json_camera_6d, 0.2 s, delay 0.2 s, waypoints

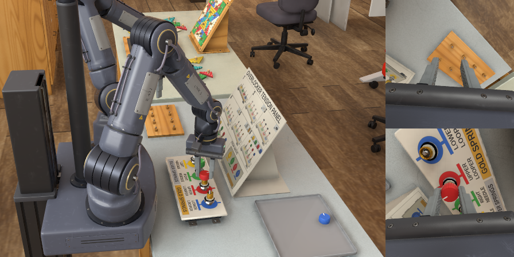R 37 137 1578, -2 87 49, -97 -13 21, 31. L -140 -132 1870, -2 87 49, -74 -34 58, 39. Base. Camera 1839, 1 -87 -49
{"right": {"position": [0.037, 0.137, 1.578], "rotation": [-0.246, 0.471, -0.847, -0.969, -0.135, 0.206], "gripper": 0.031}, "left": {"position": [-0.140, -0.132, 1.870], "rotation": [-0.668, 0.352, -0.656, -0.744, -0.336, 0.577], "gripper": 0.039}, "base": [0.000, 0.000, 0.000]}

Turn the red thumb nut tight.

{"right": {"position": [0.037, 0.137, 1.578], "rotation": [-0.924, 0.175, -0.340, -0.382, -0.457, 0.803], "gripper": 0.021}, "left": {"position": [-0.140, -0.132, 1.869], "rotation": [-0.668, 0.353, -0.655, -0.744, -0.336, 0.578], "gripper": 0.039}, "base": [0.000, 0.000, 0.000]}
